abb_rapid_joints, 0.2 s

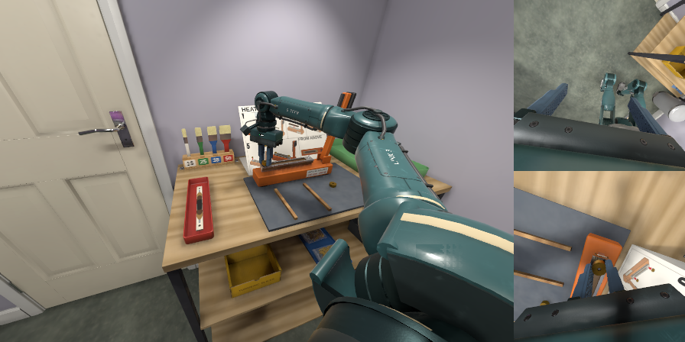R joints 115 61 -109 69 -80 97 89, 503 -472 101, 0 0 -100, 99 13 0, 23. L joints -6 125 36 119 -46 94 -136, 309 279 220, 0 0 -100, 0 -100 0, 110. Torso joints 250. Base. Head -42 29. Camera 96 -61 384, 65 -58 -49, -67 -74 0
T_ROB_R: MoveAbsJ [114.6,60.6,-108.9,69.2,-80.0,96.9,89.5], vmax, fine, tool0;
T_ROB_R: g_MoveTo 23.2;
T_ROB_L: MoveAbsJ [-5.7,125.2,36.3,118.8,-45.7,94.3,-136.0], vmax, fine, tool0;
T_ROB_L: g_MoveTo 110.0;
Set_torso [250.4];
Set_base [0.0,0.0,0.0];
Set_head [-42.2,29.4];

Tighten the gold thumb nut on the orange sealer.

T_ROB_R: MoveAbsJ [114.6,60.6,-108.9,69.2,-80.0,97.0,89.5], vmax, fine, tool0;
T_ROB_R: g_MoveTo 0.4;
Set_base [0.1,-0.2,0.0];
